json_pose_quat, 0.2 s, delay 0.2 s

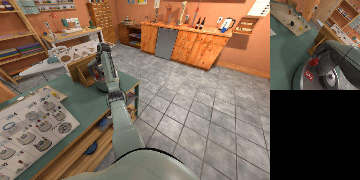R 584 557 173, 0 0 -100, 2 100 0, 33, tips 20 30 149, 31 82 150, 9 82 150, -13 49 78. Base. Head 21 45. Camera 106 30 638, 66 25 -71, 36 -93 0
{"arm": {"position": [0.584, 0.557, 0.173], "rotation": [0.000, -0.009, -1.000, -0.001], "gripper": 0.033, "thumb": [0.020, 0.030, 0.149], "index": [0.031, 0.082, 0.150], "middle": [0.009, 0.082, 0.150], "ring": [-0.013, 0.049, 0.078]}, "base": [0.000, 0.000, 0.000], "head": [0.368, 0.787]}

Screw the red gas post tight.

{"arm": {"position": [0.573, 0.549, 0.174], "thumb": [0.019, 0.030, 0.149], "index": [0.031, 0.081, 0.150], "middle": [0.009, 0.081, 0.150], "ring": [-0.013, 0.049, 0.079]}}
